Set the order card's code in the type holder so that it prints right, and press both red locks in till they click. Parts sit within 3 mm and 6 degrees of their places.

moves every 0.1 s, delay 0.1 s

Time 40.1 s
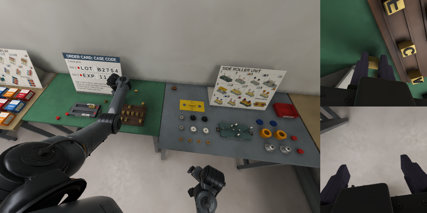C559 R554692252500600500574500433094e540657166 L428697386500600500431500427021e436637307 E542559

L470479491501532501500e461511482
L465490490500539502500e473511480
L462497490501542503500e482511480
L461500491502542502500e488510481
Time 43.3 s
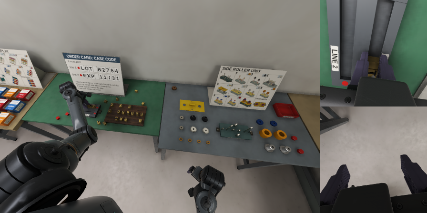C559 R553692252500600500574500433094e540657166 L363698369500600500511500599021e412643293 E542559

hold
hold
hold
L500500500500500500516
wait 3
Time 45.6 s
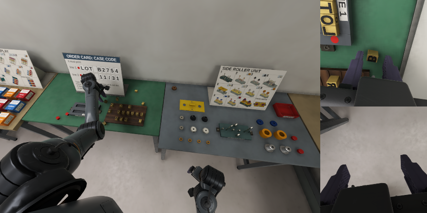C559 R553692252500600500574500433094e540657166 L391695384500600500525500597037e421641299 E542559

L500510499500499500500
L500513499
L500513499
L500509500
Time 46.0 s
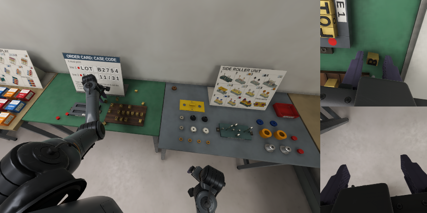C559 R553692252500600500574500433094e540657166 L391700384501600500524500597037e422642299 E542559

L500505500500500500463
hold
hold
hold
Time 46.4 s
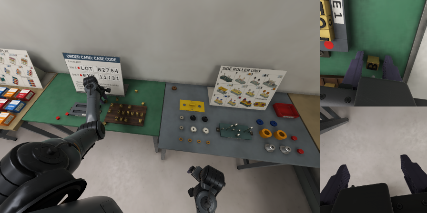C559 R553692252500600500574500433094e540657166 L391702384501600500524500597036e422641299 E542559

hold
hold
L500499500
L499492500
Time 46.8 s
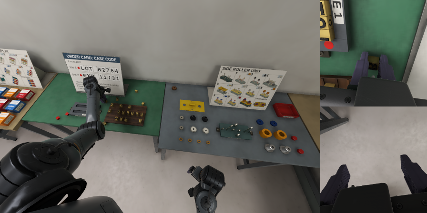C559 R553692252500600500574500433094e540657166 L391702384501600500524500597021e422642299 E542559

L496484498
L485474494502498500500
L473471489503497500500
L460484483504496499500
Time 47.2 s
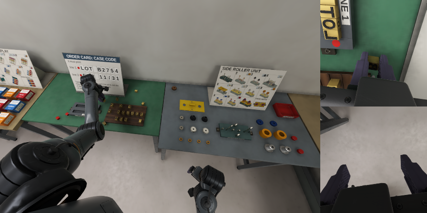C559 R554692252500600500574500433094e540657166 L387693382500600502522498597021e420643296 E542559

L451499479505494499500
L450504478505494499500
L454503480504495499500
L465501486503496500500
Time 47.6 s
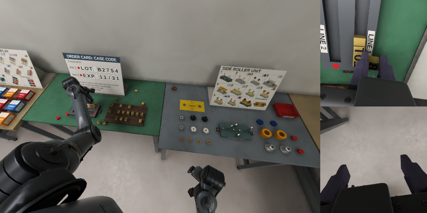C559 R553692252500600500574500433094e540657166 L367692373502600509514490598021e415643293 E542559

L478499492502497501500
L491499496501499500500
L498500499
hold
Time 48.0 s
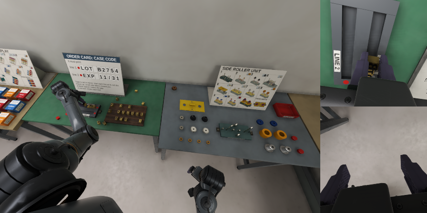C559 R554692252500600500574500433094e540657166 L358692370502599512511488599021e414643293 E542559

hold
L501505501
L502511501
L502511501
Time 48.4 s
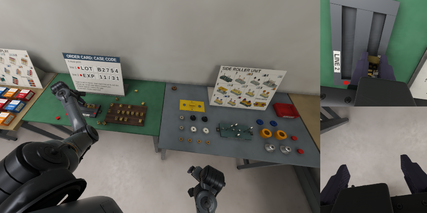C559 R553692252500600500574500433094e540657166 L358693370502599512511488599021e414643293 E542559

L501507500
L500503499
L500502498
L500503499496500501500
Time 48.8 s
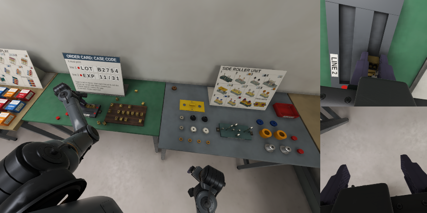C559 R553692252500600500574500433094e540657166 L359696370502599512511488599021e414644292 E542559

L501503501493500501500
L500503502492500501500
L500504501493500501500
L501504501
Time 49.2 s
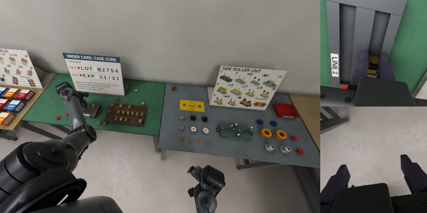C559 R553692252500600500574500433094e540657166 L359698370500600502512498599021e410641295 E542559

L501503500
hold
hold
L501501500500500500516
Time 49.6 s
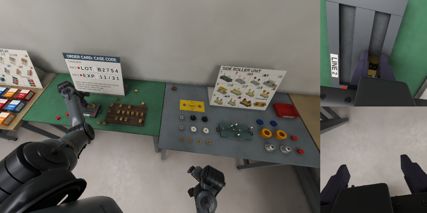C559 R553693252500600500574500433094e540657166 L359699370500600500511500599021e410640295 E542559

hold
hold
hold
hold
hold
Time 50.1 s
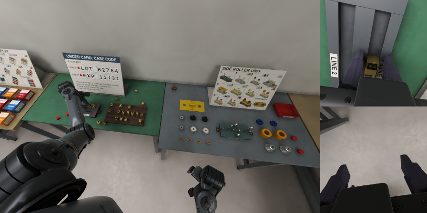C559 R553692252500600500574500433094e540657166 L359699370500600500511500599037e410640295 E542559

L504494500
L512484498
L525482496
L541488493
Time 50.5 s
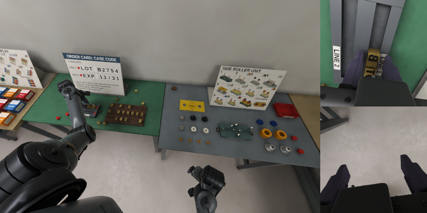C559 R553692252500600500574500433094e540657166 L365693369500600501511499599037e413643292 E542559

L553495491
L560499490
L561501489e525516476
L561501489
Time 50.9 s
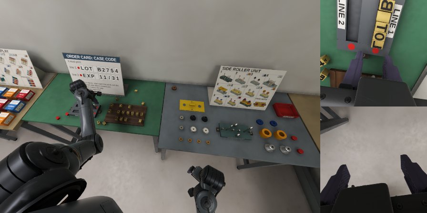C559 R553692252500600500574500433094e540657166 L390692365500600501511499599037e423651282 E542559

L560500490
L560500490499501499500
L561500490
L561500490
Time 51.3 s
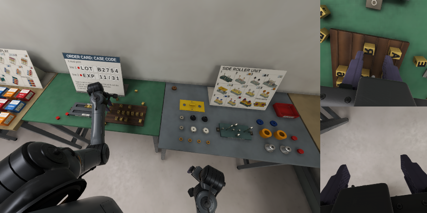C559 R553692252500600500574500433094e540657166 L420692360500600500512500599037e430654273 E542559

L560501490
L561502490
L559502490
L556501490500501500500
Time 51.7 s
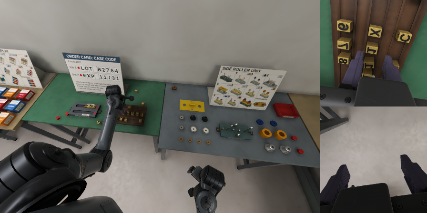C559 R554692252500600500574500433094e540657166 L443693356500600500512500599037e433656269 E542559

L546500492
L531500495
L516500498
L506500499
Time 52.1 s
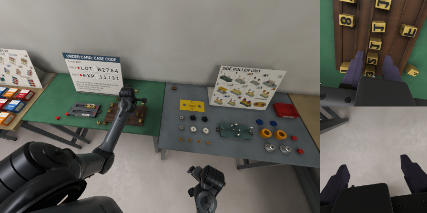C559 R554692252500600500574500433094e540657166 L458693354500600500513500599037e434656269 E542559

hold
hold
hold
L500505500500498500500
L500510500500496500500
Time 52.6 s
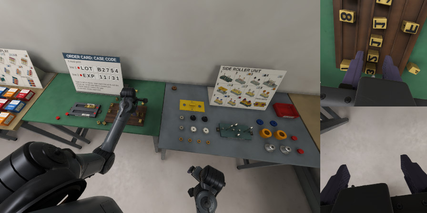C559 R553692252500600500574500433094e540657166 L458693354500600500513500599037e435656269 E542559

L500513500500497500500
L499513500
L500509500500499500500
L500506500500499500463
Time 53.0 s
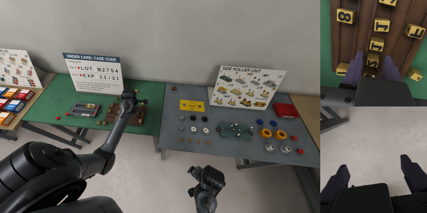C559 R553692252500600500574500433094e540657166 L458698353500600500509500600037e436656268 E542559

hold
hold
hold
hold
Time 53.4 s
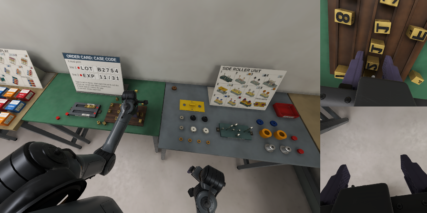C559 R553692252500600500574500433094e540657166 L458699354500600500508500600030e436656268 E542559

hold
L500498500
L500491500
L499482501
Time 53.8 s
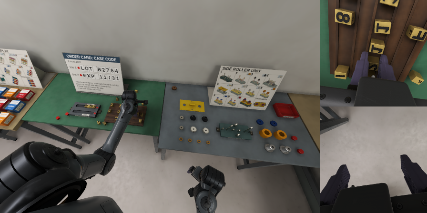C559 R553692252500600500574500433094e540657166 L458698353500600500508500600021e435656268 E542559

L492475502
L482473503501501500500
L465482505
L450494508501500500500e497500497
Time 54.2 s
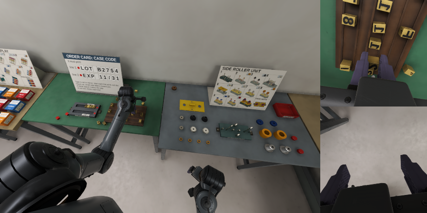C559 R554692252500600500574500433094e540657166 L453688354500600501509499600021e432656269 E542559

L441499510502500500500e498500498
L438500511503500500500
L436500511503501500500
L435500511
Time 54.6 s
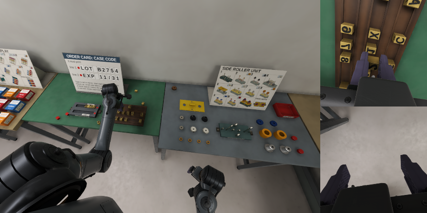C559 R554692252500600500574500433094e540657166 L427688359501600504509496599021e431655270 E542559

L436500511502500500500
L436500511503500500500
L436500511
L436500511502501501500
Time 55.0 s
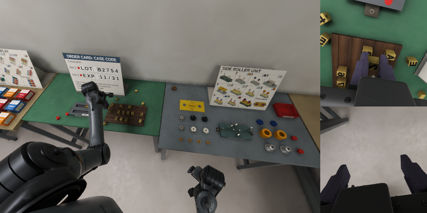C559 R554692252500600500574500433094e540657166 L399688363502600507510493599021e427653278 E542559

L435499512503501501500
L436500511
L439507511502500500500
L443513511503500500500
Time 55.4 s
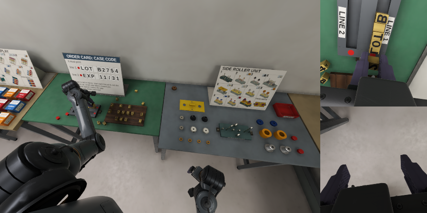C559 R554692252500600500574500433094e540657166 L371689368502600510511490599021e418646289 E542559

L458510508
L473503505501500501500
L488500502
L496500501
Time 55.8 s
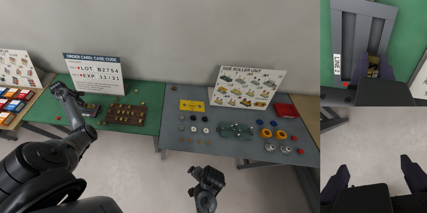C559 R553692252500600500574500433094e540657166 L355692370502599512511488599021e411641294 E542559

hold
hold
L501505500
L502511500
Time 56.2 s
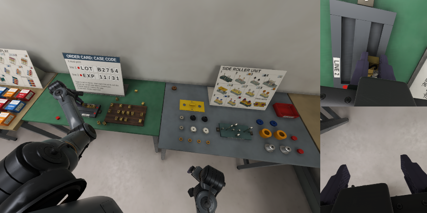C559 R553692252500600500574500433094e540657166 L354692371502599512511488599021e411641294 E542559

L502511499
L501507500
L500504499
L500502499
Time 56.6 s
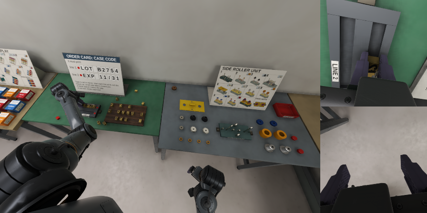C559 R553692252500600500574500433094e540657166 L355696370502599512511488599021e412642294 E542559

L501502499497500501500
L501503501493500501500
L500504501492500501500
L500503501493500501500
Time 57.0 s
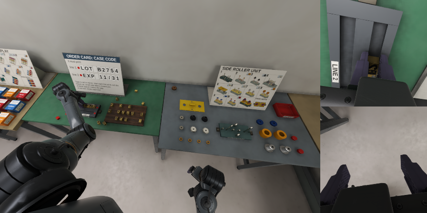C559 R554692252500600500574500433094e540657166 L355698370501600505511495599021e409640295 E542559

L501503500496500500500
L500502500
L500502500
hold
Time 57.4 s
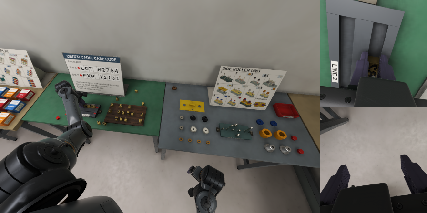C559 R553692252500600500574500433094e540657166 L355699370500600500511500599021e408638297 E542559

hold
L500501500500500500516
hold
hold
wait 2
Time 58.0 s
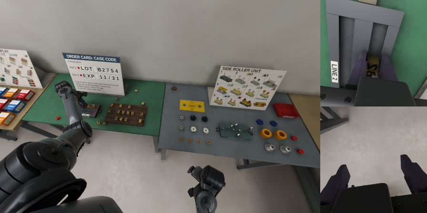C559 R553692252500600500574500433094e540657166 L355699370500600500511500599037e407638297 E542559

hold
L505494498
L514483495
L528481490
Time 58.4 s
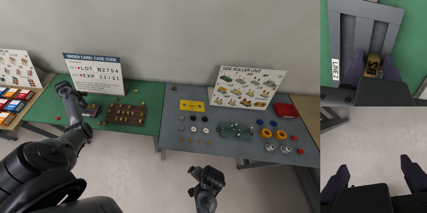C559 R553692252500600500574500433094e540657166 L358695369500600500511499599037e409640295 E542559

L544489484
L556496479
L561500477
L563500477
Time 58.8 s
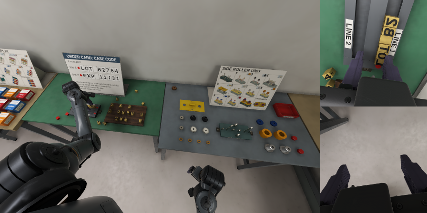C559 R554692252500600500574500433094e540657166 L380692361500600501511499599037e420650281 E542559

L563500477499499500500
L563501477e520512465
L563503477
L562503478
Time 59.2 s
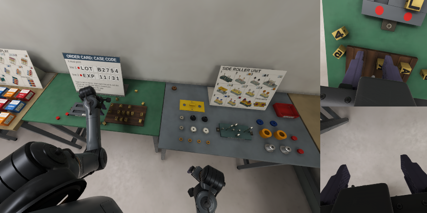C559 R554692252500600500574500433094e540657166 L408692351500600500511500599037e428656266 E542559

L559502478
L550500482
L535500487
L519500494
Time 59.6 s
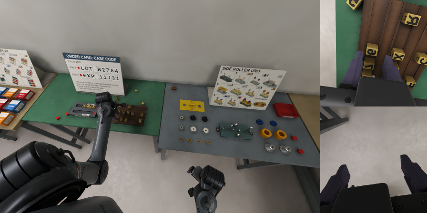C559 R554692252500600500574500433094e540657166 L429693344500600500511500599037e430657256 E542559

L507501498
hold
L500500500
hold
L500502500
